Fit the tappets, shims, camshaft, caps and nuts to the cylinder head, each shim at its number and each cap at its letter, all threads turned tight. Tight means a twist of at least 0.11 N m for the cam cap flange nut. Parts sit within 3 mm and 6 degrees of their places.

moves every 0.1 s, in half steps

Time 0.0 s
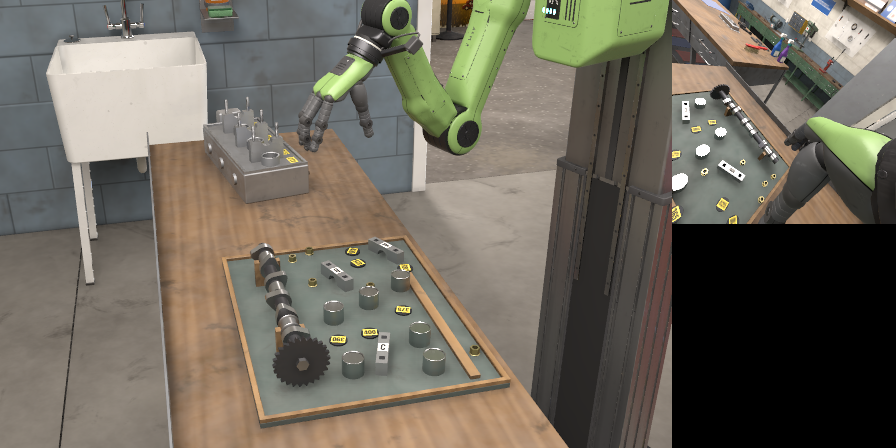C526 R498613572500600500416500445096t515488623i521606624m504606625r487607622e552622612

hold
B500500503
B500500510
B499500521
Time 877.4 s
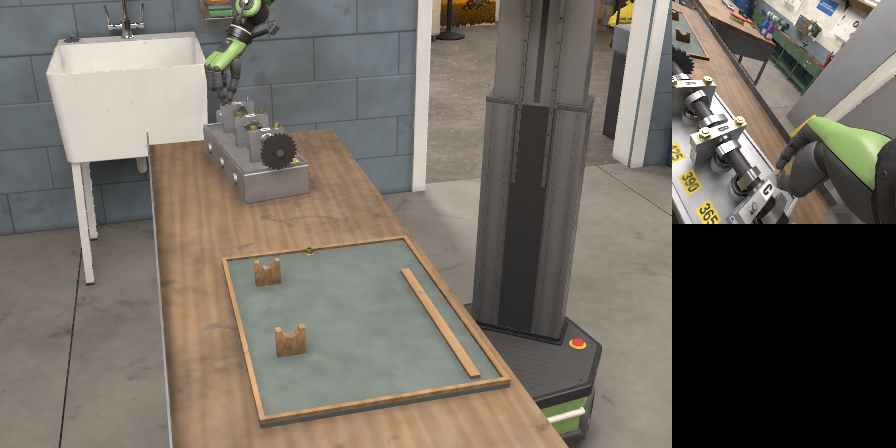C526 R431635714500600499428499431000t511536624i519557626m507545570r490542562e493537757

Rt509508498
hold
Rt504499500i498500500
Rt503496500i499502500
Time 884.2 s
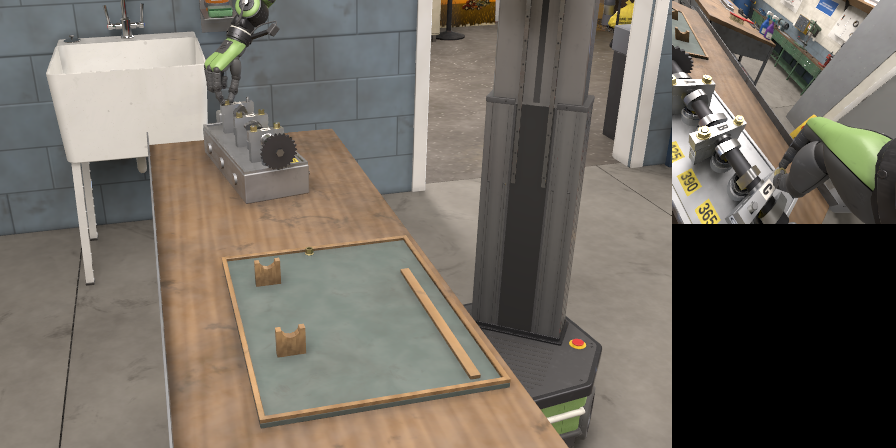C526 R430636714500600499427499431002t515536624i516560626m507544572r490540563e493537757

Rm500500497
Rt500506498i501492498m500500497r500500497
Rt500507498i501491497m500500497r500501498
Rm500500497r500501498
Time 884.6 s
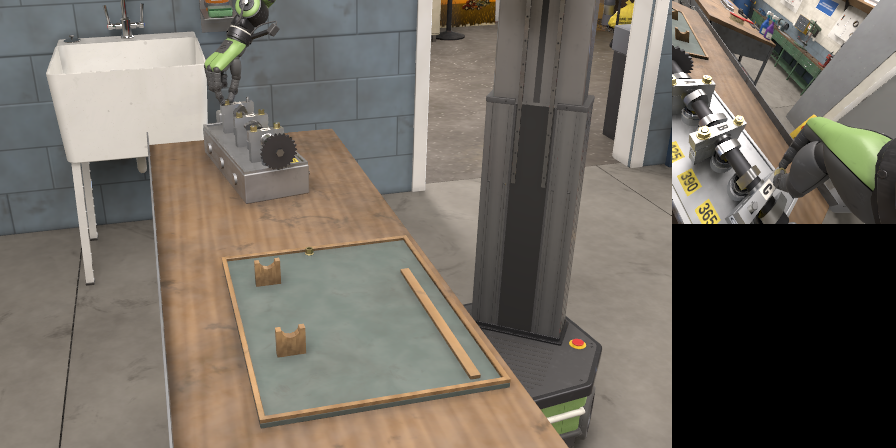C526 R430636714500600499427499431002t515536624i515560626m507544568r490541560e493537757

Rm500500497r500501498
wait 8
Rt501505499i501495499m500500501r500500501
Rt500497500i500503500m500500502r500500502
Rt499495500i501505500m500500503r500499503
Rt495496500i504503500m500500503
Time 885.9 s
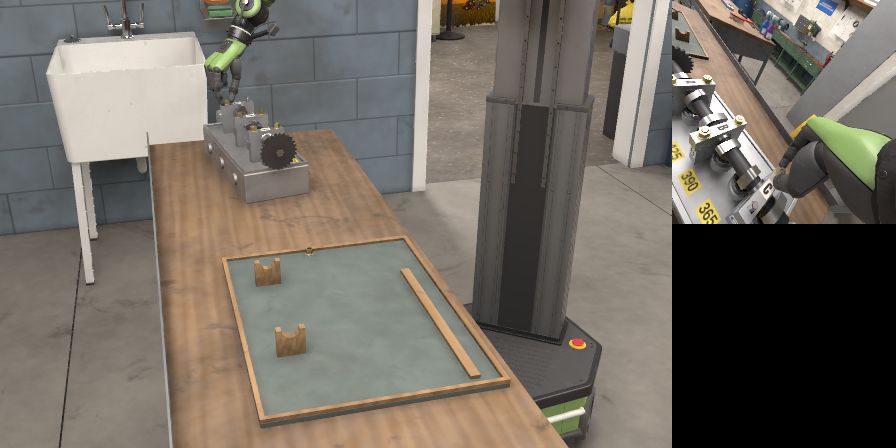C526 R430636714500600499427499431005t515534624i516562626m507544567r490541559e493537757

Rt491500500i508500500m500500503r500499502
Rt489504500i510496500r500500502
Rt492506500i508494500m500500502
Rt498507499i503493499
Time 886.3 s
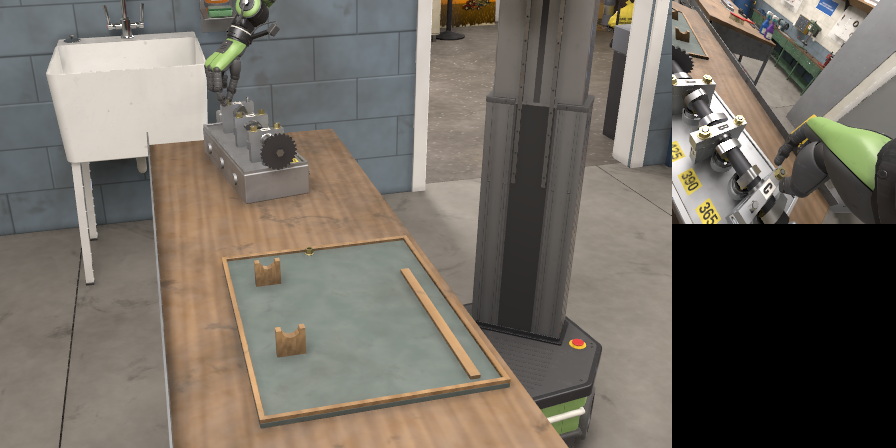C526 R430636715500600499427499431003t504535624i526561626m507544570r490541562e493537757

Rt504508499i498492498r500500501
Rt507509499i495491498m500500501r500500501
Rt508506500i496494499
R501500498i497496499r500500501
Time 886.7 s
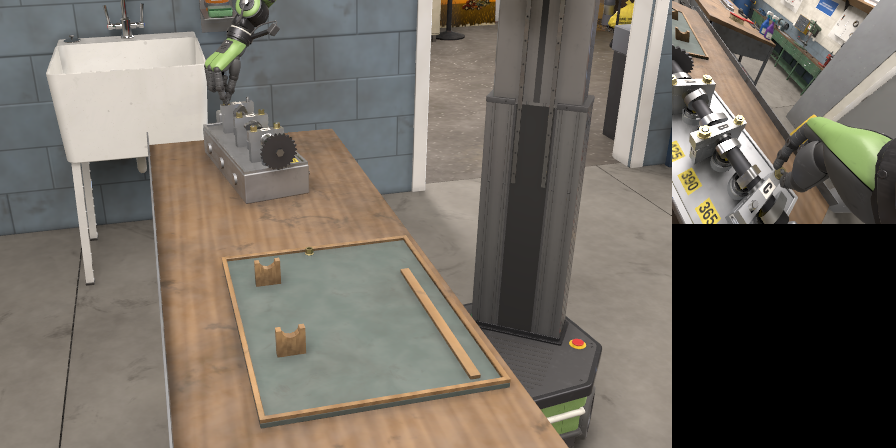C526 R430636715500600499427499431000t506540624i524555625m507544571r490541563e493537757

Rt507505499i497496498
Rt508505498i497496498m500500501
Rt509505498i497496498
Rt509506498i496495498
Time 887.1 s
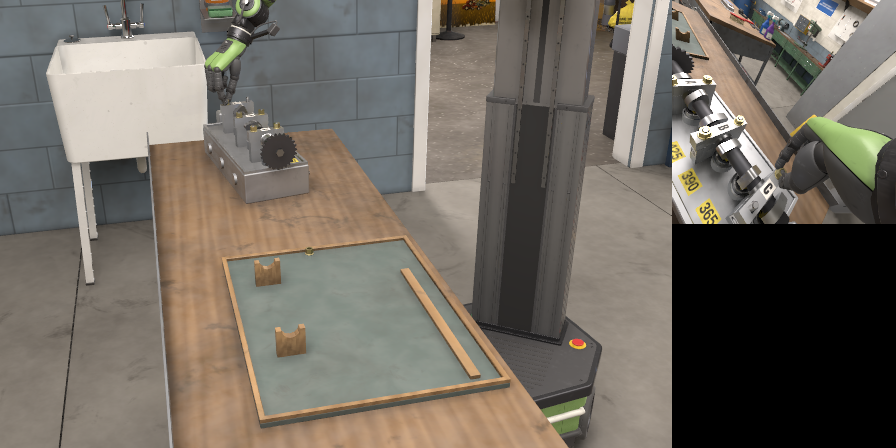C526 R431636714500600499428499431000t508538624i521557626m507544572r490541564e493537757

Rt509507498i496495498
Rt509508498i497494498
Rt508508497
Rt505499500i499501500
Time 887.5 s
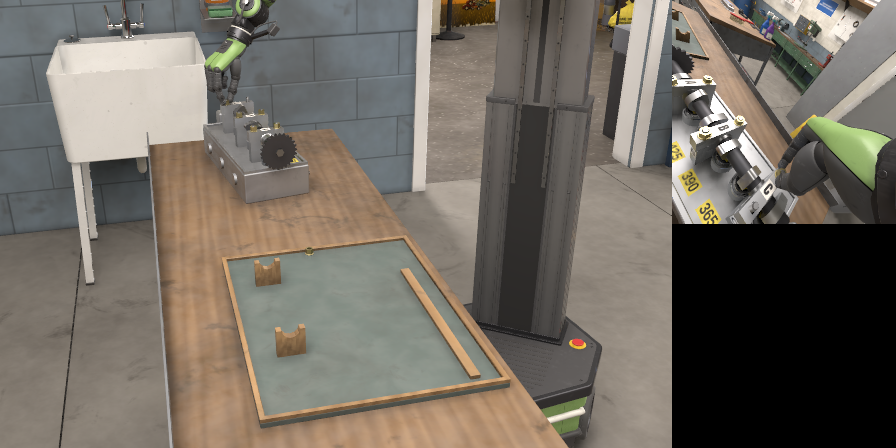C526 R431636714500600499428499431000t513536625i517559626m507544572r490541564e493537757

Rt504496500i499504500
Rt503495500i499505500
Rt498497500i501503500r500500501
Rt493499500i506501500
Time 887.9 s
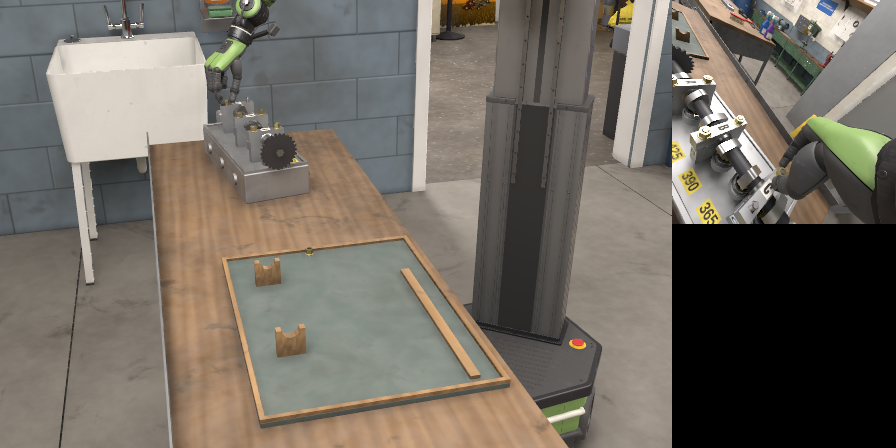C526 R431636714500600499428499431007t516532624i516564626m507544572r490541564e493537757

Rt488503500i510497500
Rt488506500i510495500
Rt494507499i506494499
Rt501508499i500492499
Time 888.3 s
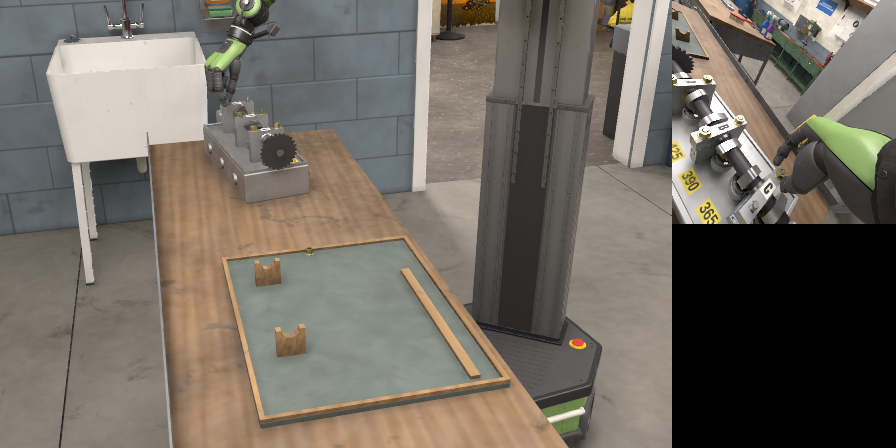C526 R431636714500600499427499431001t503536625i527560626m507544572r490541564e493537757

Rt507509499i496491498
Rt507509499i495491498
Rt508506500i497496499
Rt508505499i497497499
